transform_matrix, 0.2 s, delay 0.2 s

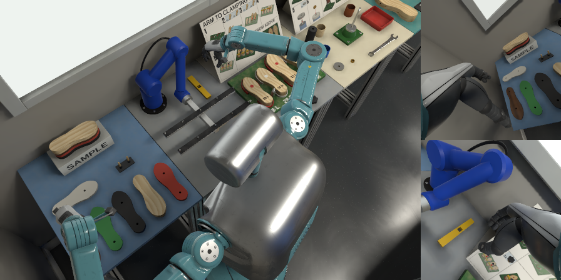R 528 -449 165, 2 1 -100, 100 -5 2, 46, tips 15 16 124, 21 77 125, 4 78 126. L 399 389 331, 0 0 -100, -100 0 0, 96, tips 15 12 123, 21 -106 124, 4 -106 125. Base. Camera -72 397 1345, 28 -39 -88, -81 -58 0
right matrix: 0.045 0.999 0.016 0.528 0.999 -0.046 0.013 -0.449 0.014 0.015 -1.000 0.165; gripper: 0.046; thumb: 0.015 0.016 0.124; index: 0.021 0.077 0.125; middle: 0.004 0.078 0.126
left matrix: 0.000 -1.000 -0.001 0.399 -1.000 0.000 0.000 0.389 0.000 0.001 -1.000 0.331; gripper: 0.096; thumb: 0.015 0.012 0.123; index: 0.021 -0.106 0.124; middle: 0.004 -0.106 0.125
base: 0.000 0.000 0.000

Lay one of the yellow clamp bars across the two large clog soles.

right matrix: -0.582 0.813 0.017 0.539 0.813 0.582 0.025 -0.420 0.010 0.028 -1.000 0.120
